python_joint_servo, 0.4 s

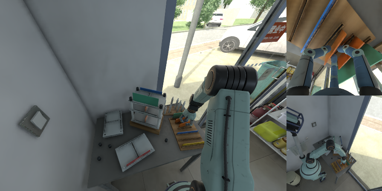R joints 36 37 105 8 33 -41, 379 -296 60, 0 0 -100, 100 -4 0, 20, tips 0 -18 146, 15 9 146, -16 9 146. Torso joints 286. Base. Camera 53 183 747, 72 -24 -65, -31 -95 0
arm.servo_j([0.637, 0.644, 1.827, 0.140, 0.578, -0.715])
arm.gripper.move(0.020)
arm.move_thumb(0.000, -0.018, 0.146)
arm.move_index(0.015, 0.009, 0.146)
arm.move_middle(-0.016, 0.009, 0.146)
torso.move(0.286)
base.move(0.000, 0.000, 0.000)

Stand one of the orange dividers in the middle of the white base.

arm.servo_j([0.636, 0.658, 1.826, 0.143, 0.564, -0.718])
arm.gripper.move(0.018)
arm.move_thumb(0.000, -0.016, 0.146)
arm.move_index(0.014, 0.008, 0.146)
arm.move_middle(-0.014, 0.008, 0.146)
